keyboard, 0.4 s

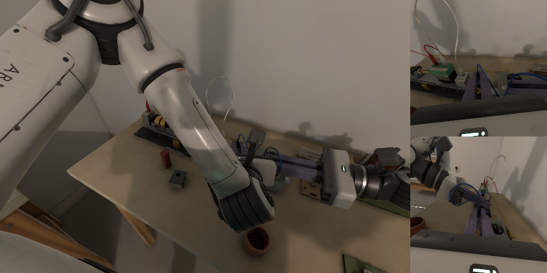R 160 327 271, -87 21 44, 45 0 89, 10. L 95 336 337, 15 43 89, 99 -1 -16, 10. Base. Camera 409, 0 66 75, 100 0 0

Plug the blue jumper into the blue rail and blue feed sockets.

R> f10 x10 L> f11 s1 x10
